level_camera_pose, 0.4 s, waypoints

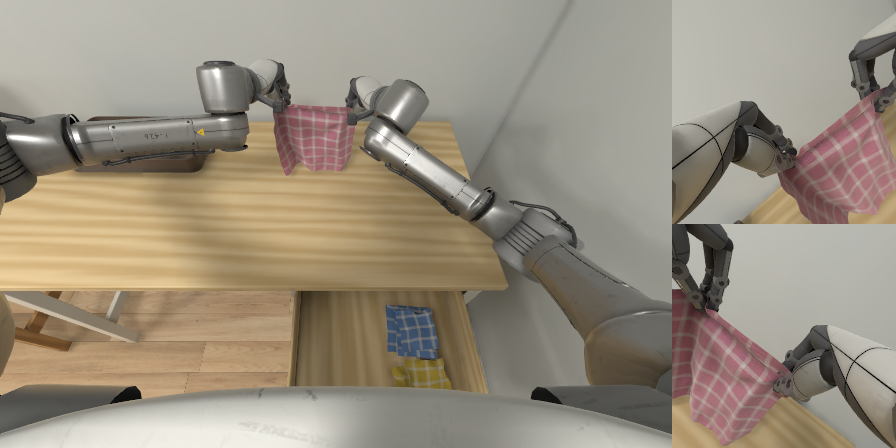R 40 451 641, -23 90 38, -19 -43 88, 0, tips 17 44 135, 26 54 136, 6 53 136, -11 52 132. L -132 415 641, 10 91 41, -22 42 -88, 0, tips 17 -43 135, 26 -56 136, 6 -53 137, -11 -52 132. Base. Head 0 56. Camera 1519, 0 83 56, 100 0 0
R510613410477590538481457588000t500500500i500500500m500500500r500500500 L467604410510591541478542412000t500500500i500500500m500500500r500500500 B500500500 E500500

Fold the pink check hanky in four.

Rt502516494i496491496m499495497 Lt502482494i496509496m500507496
